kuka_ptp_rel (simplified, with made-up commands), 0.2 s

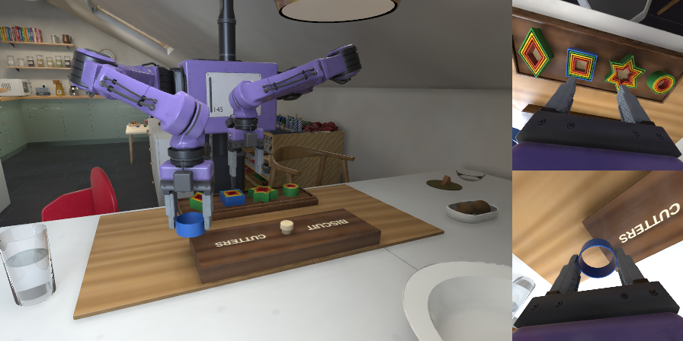R joints 99 40 66 79 75 88 -147, 588 -246 102, 0 0 -100, 39 92 0, 60. L joints 105 12 72 111 75 85 -108, 355 -42 127, 1 0 -100, -3 100 -1, 70. Torso joints 704. Base. Camera 1150 -332 366, -89 36 -27, 37 93 1

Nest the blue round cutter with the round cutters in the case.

R: PTP_REL {A1 -0.14, A2 -0.65, A3 1.32, A4 7.09, A5 -2.15, A6 -0.04, A7 8.16}
R: GRIP(57.5)
L: PTP_REL {A1 1.17, A2 7.17, A3 -1.87, A4 4.21, A5 -0.32, A6 -0.42, A7 -1.60}
SET_torso({t1 0.9})
